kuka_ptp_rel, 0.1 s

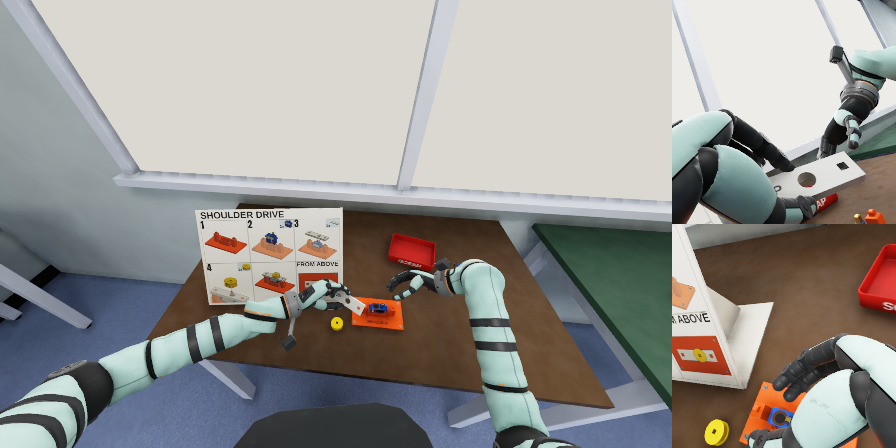R joints 6 12 11 106 91 -108 73, 396 -184 134, -22 86 -46, 88 -2 -47, 35, tips 13 15 104, 18 63 105, 4 63 105. L joints 32 37 -65 98 4 13 56, 379 -48 145, 4 -81 -58, -52 48 -71, 13, tips 14 -21 104, 14 -56 106, 6 -38 53. Torso joints 388. Base. Camera 84 -6 676, 73 -5 -68, -7 -100 0

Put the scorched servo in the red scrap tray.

R: PTP_REL {A1 -1.13, A2 0.09, A3 -1.27, A4 0.96, A5 -3.32, A6 3.62, A7 -2.80}
R: GRIP(35.3)
L: PTP_REL {A1 0.13, A2 0.12, A3 0.02, A4 0.33, A5 2.24, A6 -3.03, A7 2.40}
L: GRIP(0.0)
